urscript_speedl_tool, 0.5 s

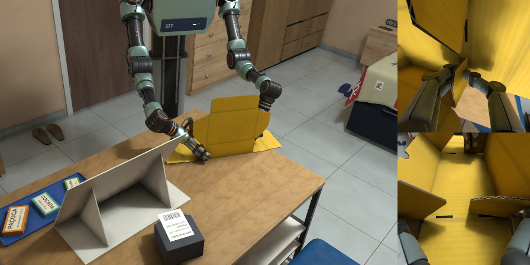R 72 938 1304, 77 61 21, 32 -8 -94, 126, tips 0 -102 125, 12 102 129, -12 90 137. L 281 925 1345, -30 88 -36, 89 39 21, 0, tips 0 5 143, 12 -9 147, -12 -8 146. Base. Camera 955, 4 56 83, 100 -7 0

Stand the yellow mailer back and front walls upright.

speedl(in_tool([0.010, 0.008, -0.009, 0.04, 0.00, 0.03]), a=5) # right
rq_move(0) # right
set_thumb([0.000, 0.025, 0.017]) # right
set_index([0.000, -0.020, 0.015]) # right
set_middle([0.000, -0.015, 0.006]) # right
speedl(in_tool([0.000, 0.000, 0.000, 0.00, 0.00, 0.00]), a=5) # left
rq_move(255) # left
set_thumb([0.000, 0.000, 0.000]) # left
set_index([0.000, 0.000, 0.000]) # left
set_middle([0.000, 0.000, 0.000]) # left
set_base([0.000, 0.000, 0.000])
